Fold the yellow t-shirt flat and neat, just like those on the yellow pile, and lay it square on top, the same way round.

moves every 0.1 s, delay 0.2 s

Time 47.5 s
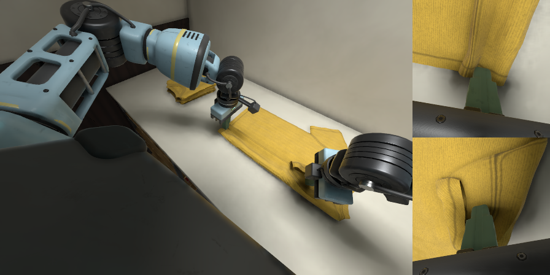C553 R577601283519596518470524408000e612518218 L520600339506600506428508431000e443526339 E538553

R501502503502500498500 L502501502
R502502504502500498500 L502500503
R502502505501500498500e497497504 L502500503500500499500
R503501506501500498500 L503501503
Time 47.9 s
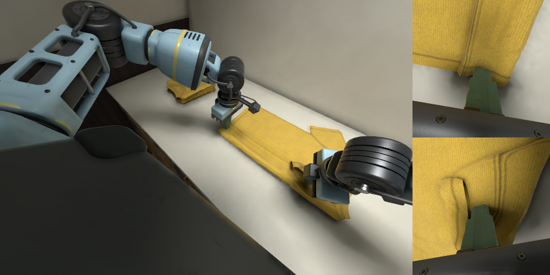C553 R578602284522595521471528408000e611519218 L521601340506600506428508431000e443526339 E538553

R502499506502500499500 L503501503
R503499507 L504500503
R504500509 L504500504
R504500511 L504501505
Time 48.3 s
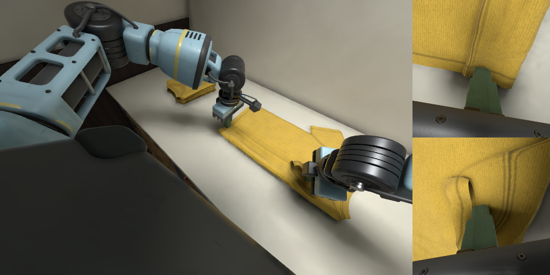C553 R579602287524594524471530409000e610518220 L522601341507600506428509431000e444527339 E538553

R504500512 L505501505
R505500513500499499500 L505500504
R506500514 L505500504
R505500514500500500500 L505501505e506498499
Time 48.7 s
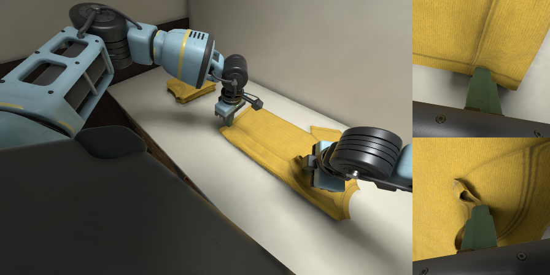C553 R581602292524594524471530409000e610519222 L524601343507600506428509431000e446527339 E538553

R505500514 L505501505
R505500514 L505499505
R506499515 L505499505
R505499515 L505500505
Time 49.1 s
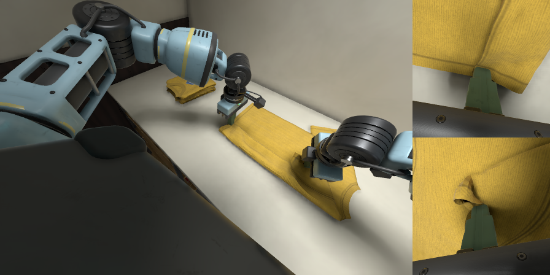C553 R583601298525594523472530409000e608520224 L526600345507600506428509431000e448526339 E538553

R505500514 L505501505
R505500513e495501507 L505500505
R505499513e494500508 L505499504
R505497512 L505498504
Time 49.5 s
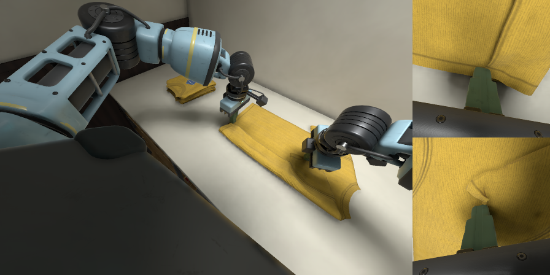C553 R586601304525594523472530409000e606521227 L528600348507600506428509431000e450527339 E538553

R504497511 L504498504
R504498511 L504497505
R504497510 L504497505
R504497509 L504497504
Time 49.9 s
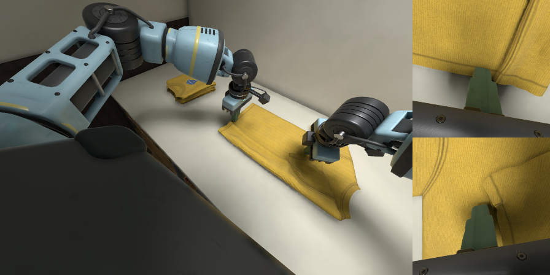C553 R587600309525594523472530409000e604522230 L530600349507600506428509431000e452527339 E538553

R503498508 L504496503
R503498507 L504496503
R503497506 L503497503
hold
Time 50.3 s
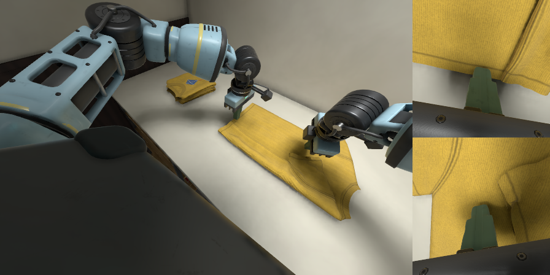C553 R589599313524594523472530409000e603523232 L532598351507600506428509431000e454527338 E538553

R500500501
hold
hold
R501497504497499502530 L497497504499499501530
R502494507494497505500 L494495508498498502500
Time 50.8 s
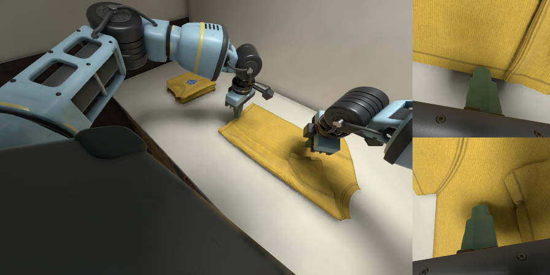C553 R590599314525594523472530409000e602523233 L533597352507600506428509431000e455527338 E538553

R503492510492496507500 L492493511498498502500
R503491511491495508500 L491492512498498502500
R503490511490495509500 L491492512498498502500
R503490511490495509500 L491493512498498503500
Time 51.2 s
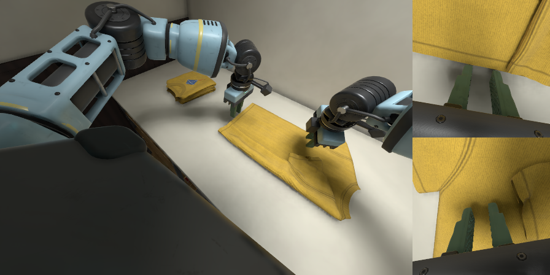C553 R590596317517597517473521406028e600524236 L530596355504600504430506429030e454526338 E538553

R502492510492496508500 L492493511498498502500
R502493508494496506500 L494494508498499502500
R501496504496498503500 L496497504
R500499501 L499499501
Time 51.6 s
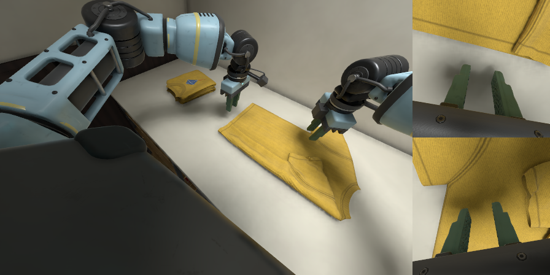C553 R591592322503600504479504402030e593529243 L527592360501600501432501427030e453526338 E538553

hold
hold
B504499499
B516495496
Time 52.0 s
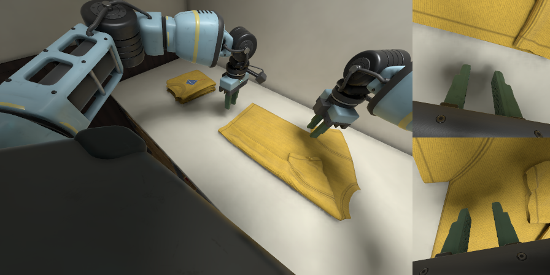C553 R592591323500600500480500402030e589530246 L526591361500600500432500427030e453526338 E538553

R502501501 B531490492
B543487488
B546486487
B541488489
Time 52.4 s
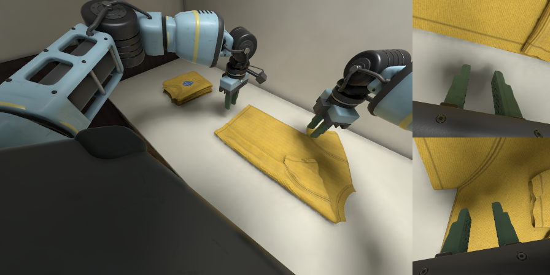C552 R592591323501600500480501402030e591530247 L526591361500600500432500427030e454526339 E538553

B529491492
B513496497
hold
hold
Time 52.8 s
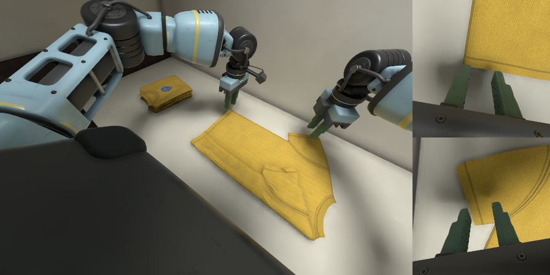C553 R592592323500600500480500402030e589530245 L525591361500600499432499427030e452526338 E538553

hold
hold
hold
hold
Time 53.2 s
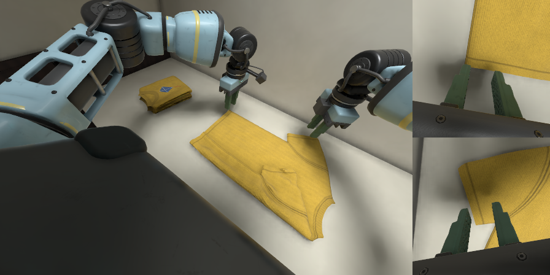C552 R592591323500600500480500402030e590530246 L526591361500600500432500427030e453526339 E538553

hold
R500506500 L500506499
R500512499 L501512499
R500517499 L501516499
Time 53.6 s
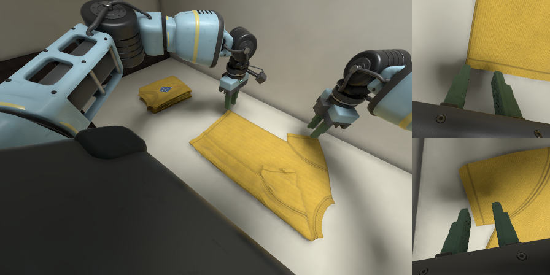C553 R592591323500600500480500402030e590530246 L526591361500600500432500427030e453526338 E538553

R500518499 L501517499500499500500
R500517499 L500517499
R500513499 L500514499
R500508499 L500507499
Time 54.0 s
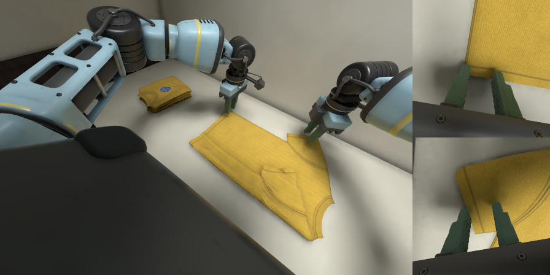C553 R592598322500600500480500402030e590533246 L526598360500600500432500426030e454529339 E538553

hold
hold
hold
hold
R500500501
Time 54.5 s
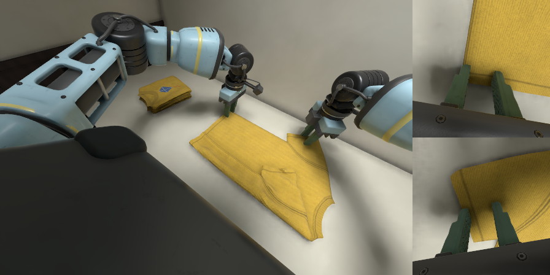C553 R592602322500600500480500402030e590535246 L526601360500600500433500426030e454531339 E538553

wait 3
L500501500
R500502500 L500502500
R500503500 L500504500
R500504500 L500504500
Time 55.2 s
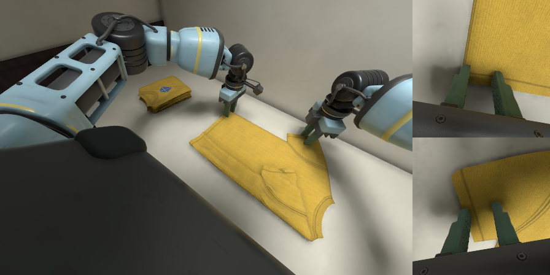C553 R592602322500600500480500402030e590535246 L526601360500600500433500426030e454531339 E538553

R500503500 L500503500
R500503500 L500503500
R500504500 L500504500
R500504500
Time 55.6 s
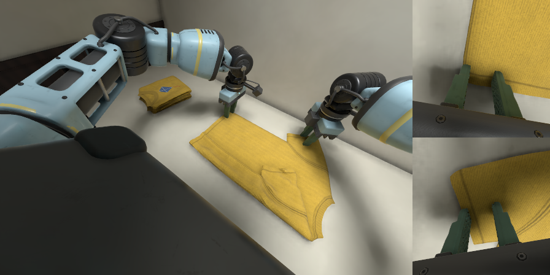C553 R592603322500600500480500402030e590536246 L526603360500600500433500426030e454531339 E538553

R500504501
R500504501
R500504500
hold
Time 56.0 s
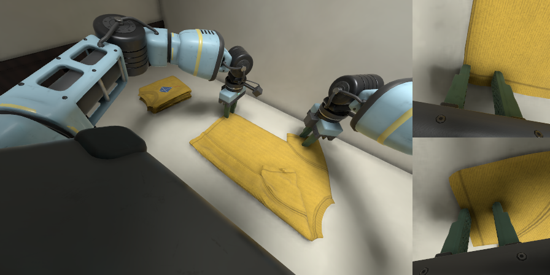C552 R592604323500600500480500402030e590537247 L526603360500600500433500426030e454531339 E538553

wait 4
R500504500500500500492 L501504500500500500492
hold
R500504500500500500492 L500503500500500500492
hold
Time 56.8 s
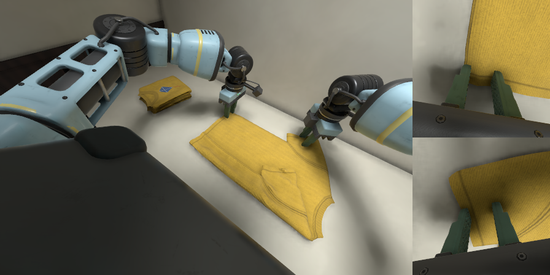C552 R592604323501600500480500402025e590537247 L526603360500600500433500426022e454531339 E538553

R500503500499500501493 L500504501500500500494
hold
R500504500500500500496 L500504500500500500497
hold
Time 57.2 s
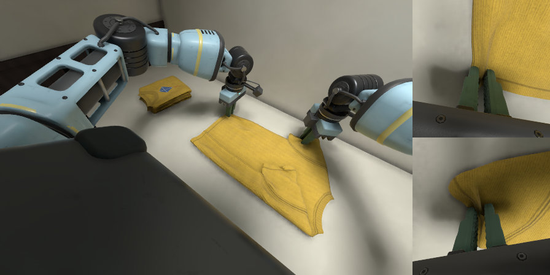C552 R592604323500600500480500402010e590537247 L526603360500600500433500426008e454531339 E538553

R501504500500500500497 L499504500500500500497
hold
hold
hold
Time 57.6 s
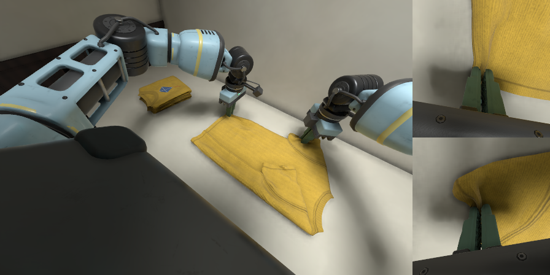C552 R592604323500600501480501402004e590537247 L526603360500600500433500426004e454531339 E538553

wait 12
R500501499500502499500 L500502501501500499500
R500497499501504498500 L499500500
R500493499502505498500 L499498500502500498500
R499490498503506498500 L499496500503500497500
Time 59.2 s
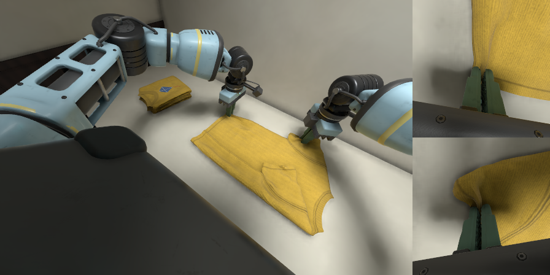C552 R592604322501600501479501402004e590536246 L526602360501600501433502426004e454531339 E538553

R498488497504506498500 L499495499503499497500
R497488496504507497500 L498494498503499497500
R497487496504508497500 L498494498504500497500
R495487495504508498500 L498494498504500496500
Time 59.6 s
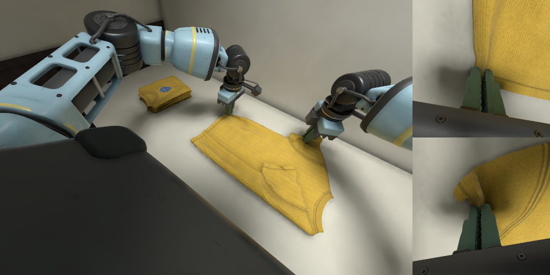C553 R591599321505600505470507405004e594532243 L526601359505600505433507426004e450530339 E538553

R494486493504508498500 L497494497504500496500
R492486492505508497500 L496494497504500496500
R491486490505509497500 L496495497504500496500
R489487489505509498500 L496496496504500496500
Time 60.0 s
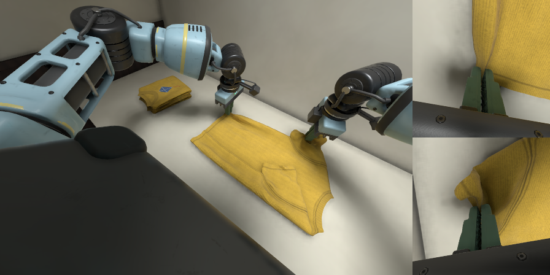C553 R589593319510599511459514410004e597526239 L524598358510599511434515427004e445528339 E538553

R488489487506509498500 L496497495505500496500
R486490485506509497500 L495498495505500496500
R486491484506510497500 L495498495505500495500
R485493485507510498500e502483490 L495499495505500495500
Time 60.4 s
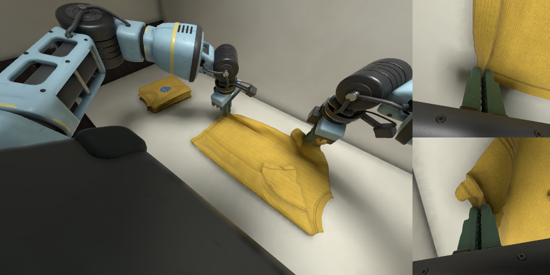C553 R584588313517597518448524418003e601519234 L522596356516597518435524428004e439527339 E538553

R485495484507509499500 L496500495505500495500
R485496484507509498500 L496500496505500495500
R485498484507510498500 L496499496505500496500
R485500485507510499500 L496500496504500496500e490499499
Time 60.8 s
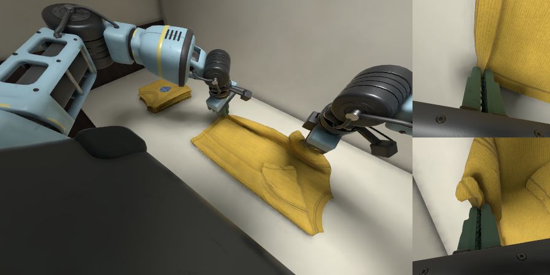C553 R577585306523594525438534429003e602512229 L521596354524594525437535430003e433527339 E538553

R486503485507509499500 L496501496504500495500e491498498
R487507486507509499500e499500500 L496502496505500495500e490501499
R488509486507509499500e498501502 L496503496505500496500
R490506489507508499500 L498500497505500496500
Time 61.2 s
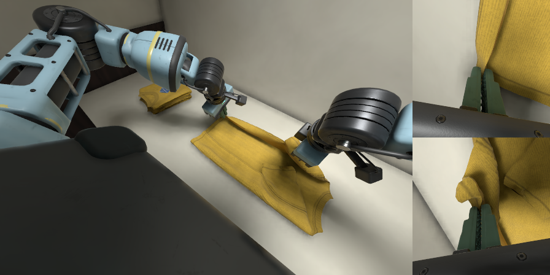C552 R571586300530590532430543443003e602509228 L519597353530590532440543433003e429527338 E538553

R491509490507508499500 L497502497504500496500
R492510492507508500500 L497503497504500496500
R493511493507507500500 L498503497504500496500
R494511494507507499500 L499502498504500496500
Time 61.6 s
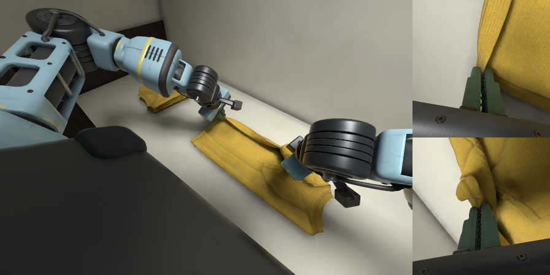C553 R566589295535586537425550457003e601509229 L517597351535586538443552436003e425529338 E538553

R496510494507507499500 L499502498504500496500
R496509496506506500500 L498502498503500497500
R497509497506505500500 L498502499503500497500
R497509497505505500500 L499502500503500497500
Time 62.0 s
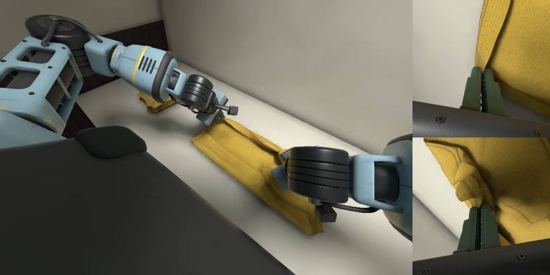C553 R564594292540581542421554471003e599513232 L517598350540581543446558440003e422531338 E538553

R498508497505504500500 L500502499503500497500
R498507498504503500500e497505505 L500502499503500498500
R499504499503502500500e496501504
R500501500501501500500
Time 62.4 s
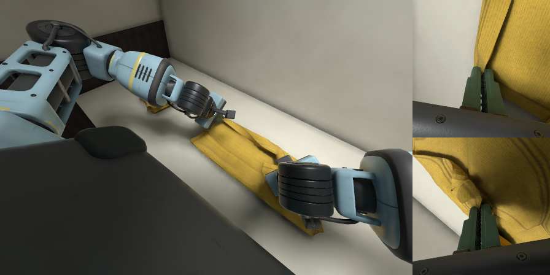C553 R563597291543578546420556480003e599516235 L516599350543577546448563442003e420533337 E538553

hold
hold
R500500500
hold
hold
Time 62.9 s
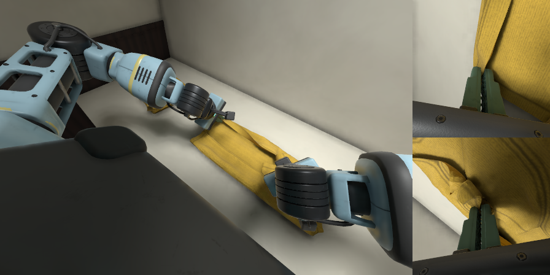C553 R563598291544577547420557482003e598517235 L516599350543577547448564443003e420534337 E538553

R499501498 L498500499500500499500
R498501496501501499500 L496499497501500498500
R496501495502501499500 L495499495
R496500494502500499500 L495499495501500499500
R497501494501500499500 L496499495502500499500
R497501495501500499500 L497500496
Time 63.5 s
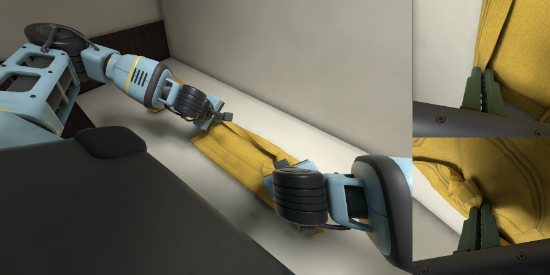C553 R562598290545576547420558484003e597517236 L515599348545576547450565443003e418534337 E538553

L498500498501500499500
hold
hold
hold
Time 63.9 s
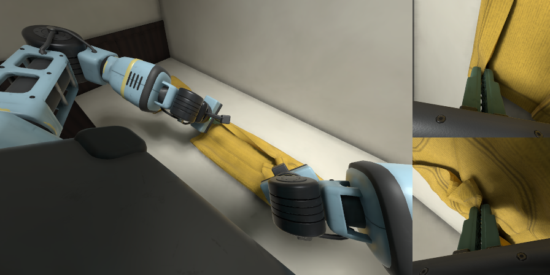C553 R561598288546574549421559484003e597517237 L514598347546574549450567445003e417535336 E538553

R497500498 L500500500
R494500496 L499500499
R493500495 L499501498
R494500495 L499501499
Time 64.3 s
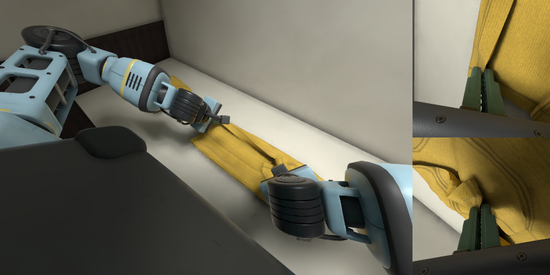C553 R560598287546574549421559484003e597518237 L513598347546574549450567445003e417535336 E538553

R496500497
R499500499
hold
hold
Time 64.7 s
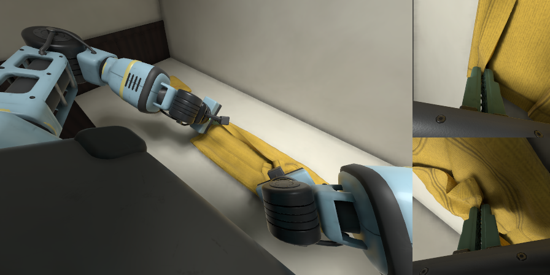C553 R558598285546574549421559484003e595518238 L513599346546574549450567445003e416535336 E538553

R500500500500500500517 L500499500499500500516
hold
hold
hold
hold
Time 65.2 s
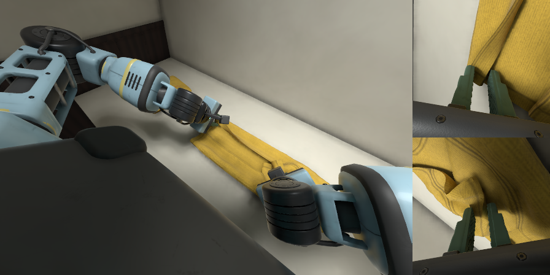C553 R558598285546575549421559484020e596518238 L513598346546575548450567444019e416535336 E538553

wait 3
L499500499
R500500499
R499499499
L500499500
R499499500500500499500
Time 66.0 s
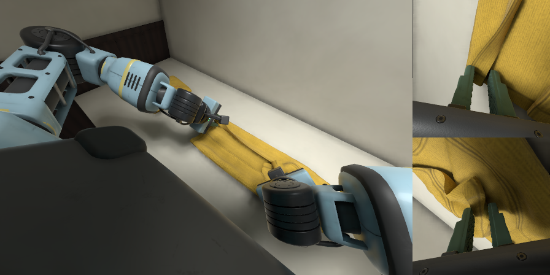C553 R558598285546575549421559484020e596518238 L513599346546575548450567444019e416535336 E538553

L499499499
R500499499 L499499499
R500499499 L499498499
R499499499500500501500 L499498499500500501500
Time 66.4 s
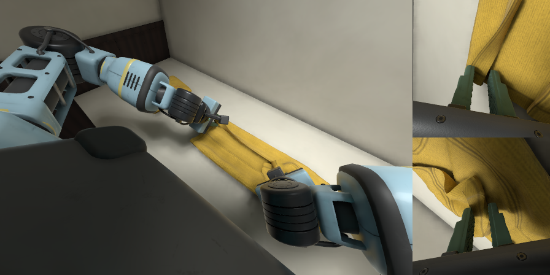C553 R557598285546574549421560484020e595518239 L513598346546575548450567444019e416535336 E538553

R498499499498500502500 L499499498499500502500
R497499498496500504500 L499499497497500502500
R497499498496500504500 L497499497497500503500
R497499497496500504500 L496499497497500503500
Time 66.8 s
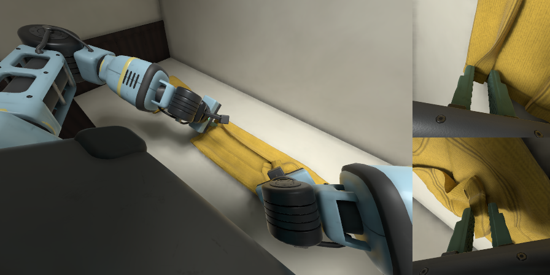C553 R557597285545576547420557483020e595517238 L512598345544576547449565443019e416535336 E538553

R496498497495500504500 L496499496497500503500e501493500
R496497497495500505500 L496498496497500503500
R496497497495500504500e503496496 L497498496497500503500
R497497498496500504500e502495496 L497498496496500503500
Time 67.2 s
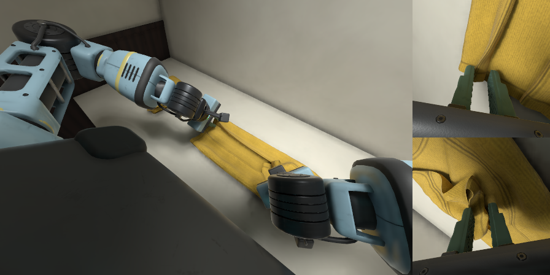C553 R555597283539582542416551479020e597517236 L510597343541580544447560440019e416533336 E538553

R497497498496500504500 L497497497496500503500
R498496498495500505500 L497497497497500504500
R498495499493499506500 L498497498495500505500
R499495499491498508500 L498497498493500507500
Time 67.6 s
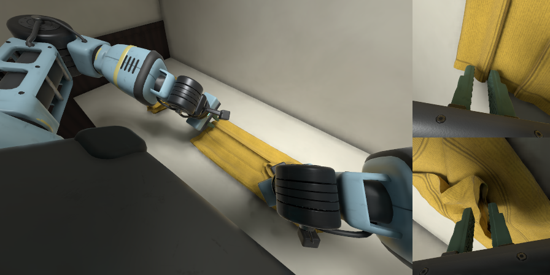C553 R554596282534587536413544476020e599515234 L509596342537584539444554437019e416531336 E538553

R500495499490498509500 L498496498492500508500
R501494499490498508500 L498495498492500507500
R501492499491497508500 L498494498493500507500
R502492500491497508500 L498494498493500507500
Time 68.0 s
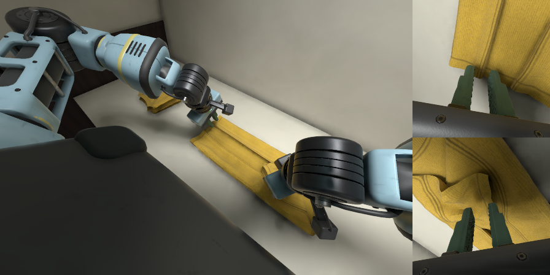C553 R553593282522595524409529469020e602515230 L508594341528591530439541432019e418528336 E538553

R503492501491498508500 L498493498493500507500
R503491501491498507500 L498493498493500507500
R503491500492498507500 L498493498494500506500
R504491500492499507500 L498493499494500505500
